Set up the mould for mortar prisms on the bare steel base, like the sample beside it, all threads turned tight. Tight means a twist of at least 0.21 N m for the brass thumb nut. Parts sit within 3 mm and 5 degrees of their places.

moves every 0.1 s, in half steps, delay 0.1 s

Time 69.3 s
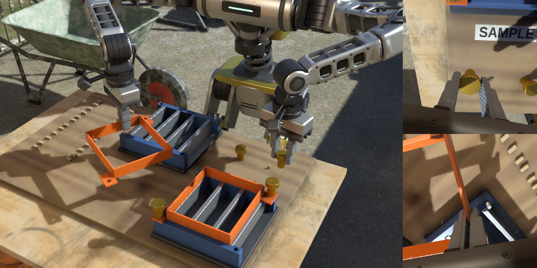C535 R451673503499600501449498586004e428608570 L545679475500600500422500562029e612608499

R551496534497536499500 L511496472500462500500
R551496534497536499500 L513496472500462500500
R551496534496536500500 L513494472499462498500e496492500
R552496536496536500500 L510494471499462498500e493492498
R550496537497536499500 L510494471498462501500e496494500
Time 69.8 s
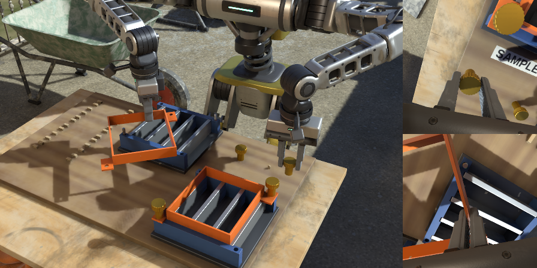C535 R465673513500600501481499598004e427605572 L548678467500600500405500531029e611608499

R549498535497536499500 L511496472498462501500
R551496534496534501500 L511494472500462500500
R552496536496534501500 L511494472500462500500
R552496536498536501500e515478494 L512494474500464500500
R549496535498536501500e518478491 L508494480500472500500
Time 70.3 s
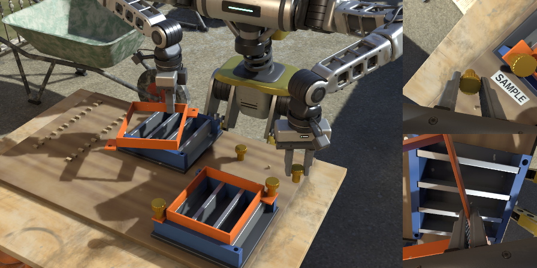C535 R479674523501600501515499599004e429601572 L551677459500600500400500495029e610608499

R549496535496536501500e518478491 L505496485500482500500
R549498535496534501500e520478490 L504498492498490501500
R546498532498532501500e524478489
R532506522498522501500 L500498500500500500500
R518512513497512503500
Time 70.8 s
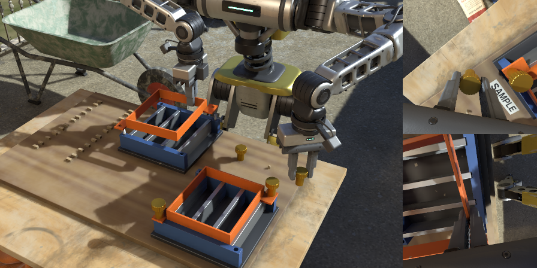C535 R492674532501600501546498589004e434596569 L552677457500600500402500482029e610607499

R507510506499506503500
R503500501497502503500 L501500502
hold
hold
R497500499497500503500
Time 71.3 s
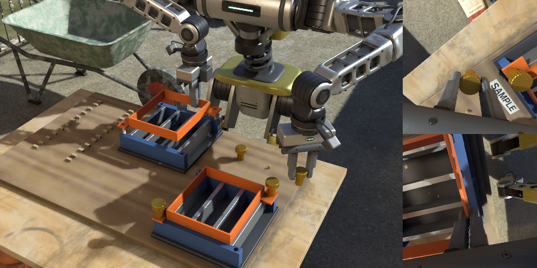C535 R493676533501600501549499587004e435596568 L552677457500600500402500483029e609607499

R499504498498500505500
R499508498498500505500
R499508498
R498508501
R500508500
